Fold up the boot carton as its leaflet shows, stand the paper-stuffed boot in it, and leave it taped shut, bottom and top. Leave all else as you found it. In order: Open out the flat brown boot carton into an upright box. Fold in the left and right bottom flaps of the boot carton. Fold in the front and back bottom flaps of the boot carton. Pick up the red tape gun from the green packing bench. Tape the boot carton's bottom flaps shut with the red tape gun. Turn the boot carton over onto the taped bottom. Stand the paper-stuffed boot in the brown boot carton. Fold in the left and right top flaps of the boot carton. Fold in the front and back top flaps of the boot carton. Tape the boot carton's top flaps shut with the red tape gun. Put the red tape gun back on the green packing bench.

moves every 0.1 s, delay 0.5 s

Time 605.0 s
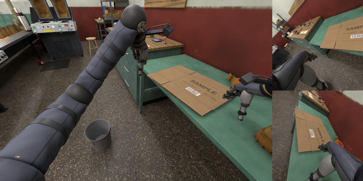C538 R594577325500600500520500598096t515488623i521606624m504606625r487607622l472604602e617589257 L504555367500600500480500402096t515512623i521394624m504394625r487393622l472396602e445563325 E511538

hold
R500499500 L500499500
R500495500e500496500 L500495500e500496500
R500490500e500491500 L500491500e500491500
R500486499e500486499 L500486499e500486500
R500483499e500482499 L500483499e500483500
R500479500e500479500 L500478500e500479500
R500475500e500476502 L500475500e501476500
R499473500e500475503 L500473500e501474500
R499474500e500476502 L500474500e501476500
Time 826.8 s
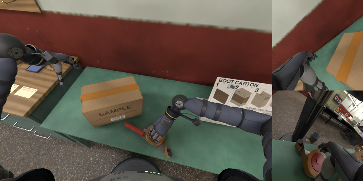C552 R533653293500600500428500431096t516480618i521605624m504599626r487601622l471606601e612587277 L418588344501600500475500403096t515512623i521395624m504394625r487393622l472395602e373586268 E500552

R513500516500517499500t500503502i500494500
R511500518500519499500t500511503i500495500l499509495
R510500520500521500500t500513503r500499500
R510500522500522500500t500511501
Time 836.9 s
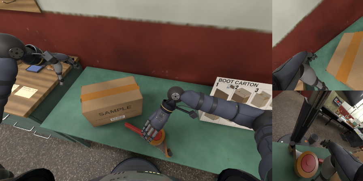C552 R524643297500600500431500428096t515470613i521623613m504623614r487624610l471620589e608587282 L418588344500600500475500403096t515512623i521395624m504394625r487393622l472395602e374587268 E500552

R500523499e495506500
R500521500
R500520500
R500513500
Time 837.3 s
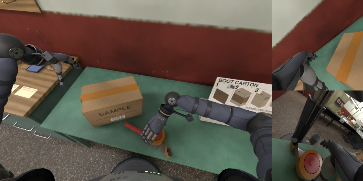C552 R524653295500600500434500425096t515470613i521623613m504623614r487624610l471620589e605591281 L418588344500600500475500403096t515512623i521395624m504394625r487393622l472395602e374587268 E500552

hold
R500501499
hold
Ri500495504m500496503r500496503l501498502
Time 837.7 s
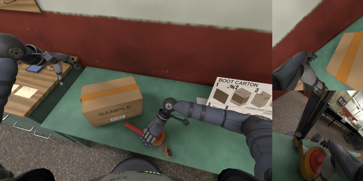C552 R524664295500600500435500424096t515470613i521623613m504623614r487624610l471620589e603595280 L418588344500600500475500403096t515512623i521395624m504394625r487393622l472395602e374587268 E500552

Ri500494504m500496504r500495504l501497503
R500500499i500493505m500496504l501497503
Ri500494504m500495504r500495503l500497503
Ri500499501m500494504r500495503l500496504
Rm500494504r500495503l500496504
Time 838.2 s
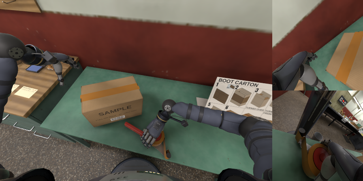C552 R524667295500600500435500424096t515470613i521623613m504623614r487624610l471620589e602596280 L418588344500600500475500403096t515512623i521395624m504394625r487393622l472395602e374587268 E500552

Ri500500499m500494503r500496503l500495504
Rm500494503r500496503l500495504
Rm500494503r500496503l500496503
Rm500495502r500495503l500496503
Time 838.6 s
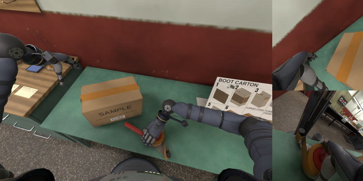C552 R524667295500600500435500424096t515470613i521617618m504618619r487618614l472616593e602596280 L418588344500600500475500403096t515512623i521395624m504394625r487393622l472395602e374587268 E500552

Rm500494501r500494502l500493505
Rt500506503i500497501m500498500r500498501l500497502
Rt500507503
Rt500506503
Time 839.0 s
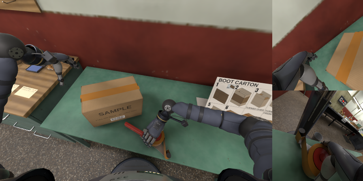C552 R524667295500600500435500424096t515470613i521617617m504610623r488613618l472611598e602596280 L418588344500600500475500403096t515512623i521395624m504394625r487393622l472395602e374587268 E500552

Rt499502501m500497501
Rt499499500m500496501
hold
Ri500499501
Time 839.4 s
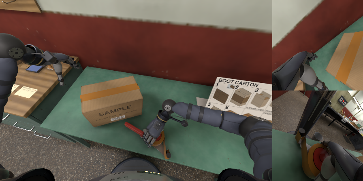C552 R524667295500600500435500424096t515472614i521615618m504608625r488607621l472604602e602596280 L418588344500600500475500403096t515512623i521395624m504394625r487393622l472395602e374587268 E500552

hold
hold
Rm500499500
Ri500500499m500501500
R500500500t500498499i500502499m500502499r500502499l500502499
Rt499497498i500503497m500503498r500503498l500503498
Rt499497498i500504497m500503498r500504498l500503497
Rt500497498i500502498l500503498
Ri500499501l500502498
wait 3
R500498499
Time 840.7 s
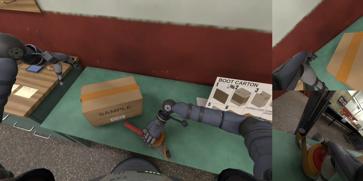C552 R524667295500600500435500424096t515471613i521618615m504611623r487611619l472607601e602596280 L418588344500600500475500403096t515512623i521395624m504394625r487393622l472395602e374587268 E500552

R500494499
R499491500
R499491500t500501501i500501500m500503498r500503498l500503498
R499493499t500504502i500502499m500509494r500509494l500507495
Ri500502499r500507495l500507495
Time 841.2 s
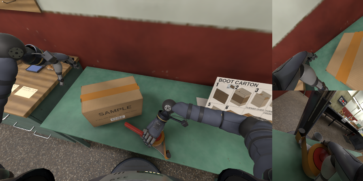C552 R524667295500600500435500424096t515469612i521616617m504612623r487612619l472609599e602596280 L418588344500600500475500403096t515512623i521395624m504394625r487393622l472395602e374587268 E500552

R500499500i500502499r500505496l500505496
hold
Rr500501499
Rt500504503i500496503m500494504r500495503l500495504
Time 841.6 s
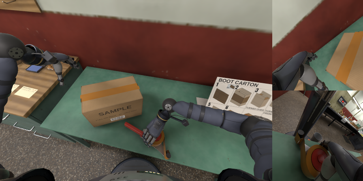C552 R524664295500600500435500424096t515470613i521617617m504612622r487613619l472610598e603595280 L418588344500600500475500403096t515512623i521395624m504394625r487393622l472395602e374587268 E500552

Rt500505503r500495503
Ri500496503m500494504r500496503l500495504
Ri500495503m500494503r500496503l500495504
Rt500502501i500495503m500495503r500496503l500495504
Rt500502502i500495503m500495503r500495503l500495504
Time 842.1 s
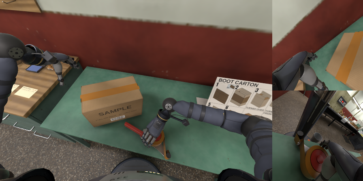C552 R524663295500600500435500424096t515473614i521619616m503621617r487620613l472617592e603595280 L418588344500600500475500403096t515512623i521395624m504394625r487393622l472395602e374587268 E500552

Rt500503502i500496503m500495503r500495503l500496503
Rt500503502i500495503m500495502r500495503l500495503
Rt500506503i500499500m500494501r500495502l500495503
R501500501t500505503i500500499m500495500r500494501l500497502
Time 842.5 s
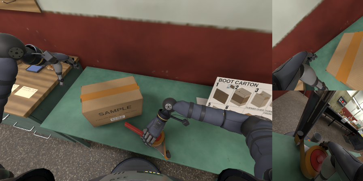C552 R524663295500600500435500424096t515478617i521614619m504613622r487615617l472611598e603595280 L418588344500600500475500403096t515512623i521395624m504394625r487393622l472395602e374587268 E500552

Rt501500500m500496500r500495500
Rt501508502i499492503m500499500r500495500l500498501
Rt500523506i499486505m500496501
Rt500535506i499481506m500493501
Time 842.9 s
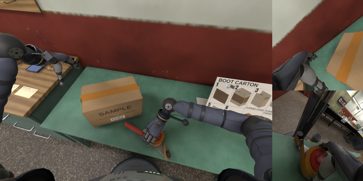C552 R523663295500600500435500424096t515482620i521611622m504606625r488609621l472605602e603595280 L418588344500600500475500403096t515512623i521395624m504394625r487393622l472395602e374587268 E500552

Rt500537505i499479506m501490501
hold
Rt499533504i499478506m501488501r500499500
Ri499478506
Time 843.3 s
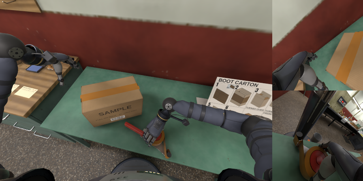C552 R524663295500600500435500424096t515480620i521610623m504603625r488602622l472601604e603595281 L418588344500600500475500403096t515512623i521395624m504394625r487393622l472395602e374587268 E500552

Rr500495501
hold
hold
hold
hold
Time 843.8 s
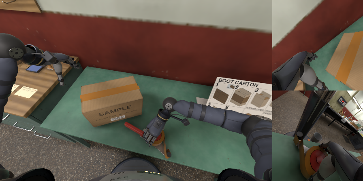C552 R524662295500600500435500424096t515485622i522609623m504604626r488601621l472600605e603594281 L418588344500600500475500403096t515512623i521395624m504394625r487393622l472395602e374587268 E500552

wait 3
R499499499
R499494499
R499487499t498533504i498478506r501496501
R500480499
R500475499
R500476500
R500485500
hold
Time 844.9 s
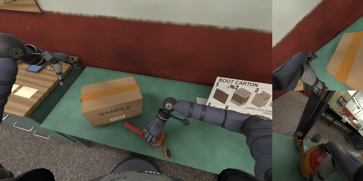C552 R524662295500600500435500424096t515485622i522610623m504604626r487600622l472600605e604594280 L418588344500600500475500403096t515512623i521395624m504394625r487393622l472395602e374587268 E500552

hold
hold
R521497496500501500500
R543495492500503500500
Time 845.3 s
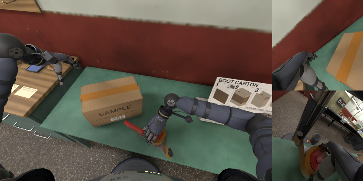C552 R524653295500600500435500424096t515485622i522610623m504604626r488600622l472600605e605591281 L418588344500600500475500403096t515512623i521395624m504394625r487393622l472395602e374587268 E500552

R553494492500506500500
R550495494500508501500
R540496502500512500500
R530497509500516500500e518480479
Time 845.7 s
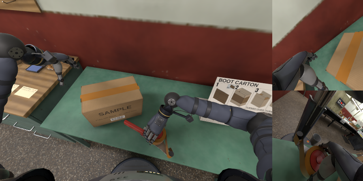C552 R524652294500600500435500424096t515485622i522610623m504604626r488600622l472600605e606591281 L418588344500600500475500403096t515512623i521395624m504394625r487393622l472395602e374587268 E500552

R520497514500517500500t498532504e512484486
R515498514500516500500
R512498515500517500500
R511499517500519500500
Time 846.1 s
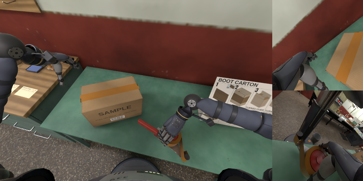C552 R545650292500600500428500431096t515485622i522610623m504604626r488600622l472600605e619582269 L418588344500600500475500403096t515512623i521395624m504394625r487393622l472395602e373587268 E500552

R509499520500520500500
R508498522500521500500
R507498523501522500500
R506499522501522500500
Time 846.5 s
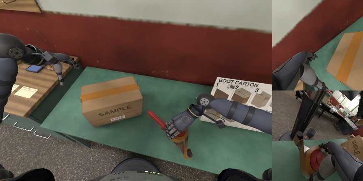C552 R554649297500600500413500451096t515485622i522610623m504604626r488600622l472600605e625576261 L418588344501600500475500403096t515512623i521395624m504394625r487393622l472395602e374587268 E500552

R505499522501521500500
R504498522501521500500
R502498523500522500500
R501499524500522500500
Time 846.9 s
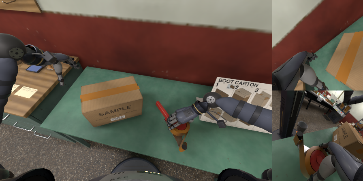C552 R558649306500600499402500479096t515485622i522610623m504604626r488600622l472600605e627574258 L418588344500600500475500403096t515512623i521395624m504394625r487393622l472395602e374587268 E500552

R498498527501522500500
R497498528501523500500t498531504e497501508
R495498528501524500500e496502510
R493498528501524500500e494505511
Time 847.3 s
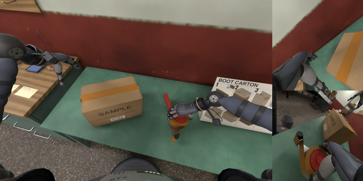C552 R560649316500600500401500511096t515485622i522610623m504604626r488600622l472600605e628573257 L418588344500600500475500403096t515512623i521395624m504394625r487393622l472395602e374587268 E500552

R491498528501523500500e492508513
R490498529501522500500
R490498529501522500500
R490498529500523500500
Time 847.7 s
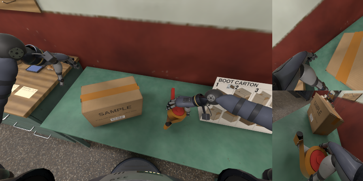C552 R559650327500600499410500544096t515485622i522610623m504604626r488600622l472600605e627574259 L418588344500600500475500403096t515512623i521395624m504394625r487393622l472395602e374587268 E500552

R491499528500523499500
R491499528501523499500
R490498528501522499500
R490498528501521500500
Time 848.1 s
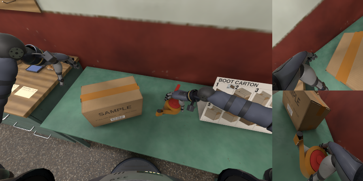C552 R556649340500600500430500572096t515485622i522609623m504604626r488600622l472600605e623577265 L418588344500600500475500403096t515512623i521395624m504394625r487393622l472395602e374587268 E500552

R490498528501520500500
R489499528500519499500
R486499535500520499500t498530504m500487501
R483499542501521499500
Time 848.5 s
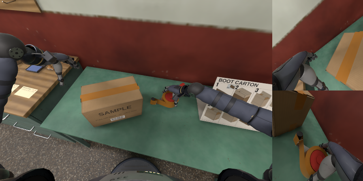C552 R552650352500600500458500591096t515485622i522609623m504604626r488600622l472600605e617584271 L418588344500600500475500403096t515512623i521395624m504394625r487393622l472395602e374587268 E500552

R480500546501520499500e452507535
R478500546501518499500e449501535
R481505539500514499500e453499528
R486511528500510499500e460500520
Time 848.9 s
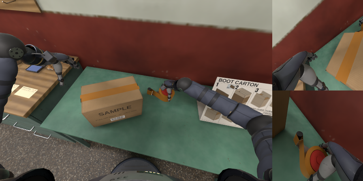C552 R548650365499600499486501599096t515485622i522609623m504604626r488600622l472600605e607591279 L418588344500600500475500403096t515512623i521395624m504394625r487393622l472395602e374587268 E500552

R493519515501505499500e473503509
R498523505501502500500e484506502
R501522500e491506499
R501516499
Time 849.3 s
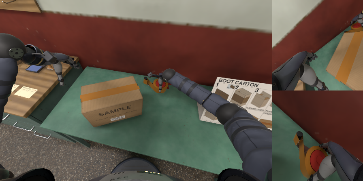C552 R540651384500600500515501599096t515485622i522609623m504604626r488600622l472600605e587595293 L418588344500600500475500403096t515512623i521395624m504394625r487393622l472395602e374587268 E500552

R500507499
hold
R500501499
Rt498529504
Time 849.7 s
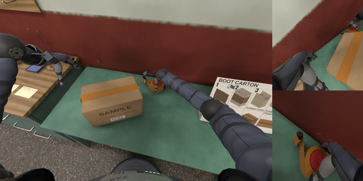C552 R537659390499600499522501598096t515485622i522609623m504604626r488600622l472600605e575596298 L418588344500600500475500403096t515512623i521395624m504394625r487393622l472395602e374587268 E500552

R500502499t498521504i498483505m501490501r501497501
Rt499507502i499494502m500497500r500499500
Rt500499500i500501500m500501500r500501500l500501499
Rt500499500i500502499m500502499r500502500l500502498
Rt500499500i500504498m500504499r500503500l500504498
Rt501499500i500504498m500505498r500505500l500505497
Rt501492495i499510493m500511493r500511495l499513491
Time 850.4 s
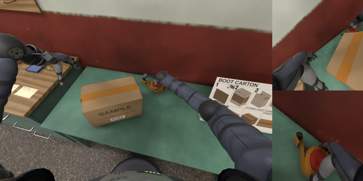C552 R537662390500600500522500598096t515485622i522610623m504604626r488601622l472600605e573597298 L418588344500600500475500403096t515512623i521395624m504394625r487393622l472395602e374587268 E500552

R500500500t501487490i499514488m500512491r500514492l499515487
Rt500490493i499514487m500510493l499513489
Rt497498497i500504494m500506496r500509494l499506494
Rt500502500i500498501r500506496l499503497
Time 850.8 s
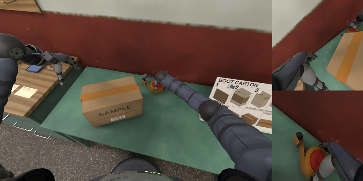C552 R537663390500600500522500598096t514480620i522612622m504607625r488603622l472602603e573597298 L418588344500600500475500403096t515512623i521395624m504394625r487393622l472395602e374587268 E500552

Rt500502501i500495504
Rr500502499
hold
hold
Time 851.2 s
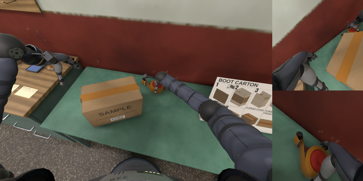C552 R537663390500600500522500598096t515469612i521625612m503619617r488617615l472616594e573597298 L418588344500600500475500403096t515512623i521395624m504394625r487393622l472395602e374587268 E500552

hold
R500497500
R500481500
R501464499
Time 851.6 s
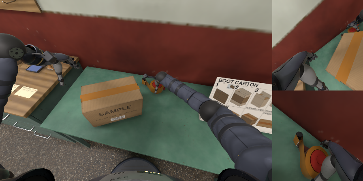C552 R537663390500600500522500598096t515471614i521622613m503622615r488623611l472616593e573597298 L418588344500600500475500403096t515512623i521395624m504394625r487393622l472395602e374587268 E500552

R503456493500499500500
R506458485500497500500
R508462475500495500500e535490490
R511465466499494500500
R513467461499493500500
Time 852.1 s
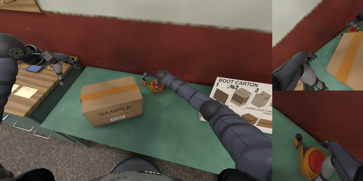C552 R537657390500600500522500598096t515471614i521622613m503622615r488623611l472617593e574596298 L418588344500600500475500403096t515512623i521395624m504394625r487393622l472395602e374587268 E500552

R513468459499492500500
R513467458499492500500
R513467458499493500500
R514467458499493500500
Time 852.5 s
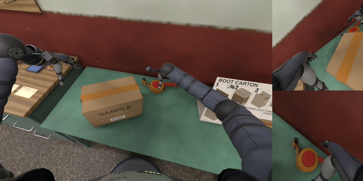C552 R539640382500600501517499599096t515471614i521622613m503622615r488623611l472617593e586593296 L418588344501600500475500403096t515512623i521395624m504394625r487393622l472395602e374587268 E500552

R513470461499493500500e530480480
R508481475499495500500
hold
hold
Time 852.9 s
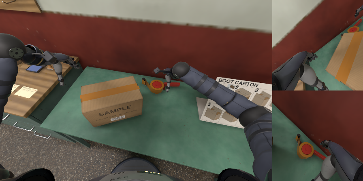C552 R545625365500600501506499600096t515471614i521622613m503622615r488623611l472617593e602588287 L418588344501600500475500403096t515512623i521395624m504394625r487393622l472395602e374587268 E500552

hold
hold
hold
R501499499
